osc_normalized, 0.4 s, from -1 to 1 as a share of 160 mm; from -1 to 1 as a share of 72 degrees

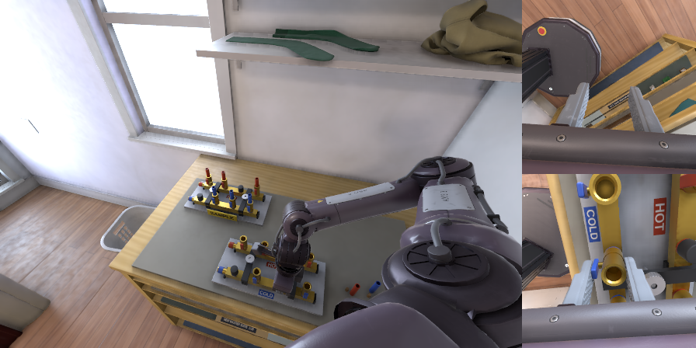R 300 -249 92, 5 3 -100, 61 -79 0, 35. L 306 197 184, 0 0 -100, 100 -4 0, 46. Base. Camera 121 -47 764, 61 -43 -67, -57 -82 0

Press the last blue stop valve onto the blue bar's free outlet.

[0.002, 0.003, -0.038, -0.004, 0.000, 0.000, 0.54, 0.000, 0.002, 0.000, 0.000, 0.000, 0.000, 0.17, 0.000, 0.000, 0.000]
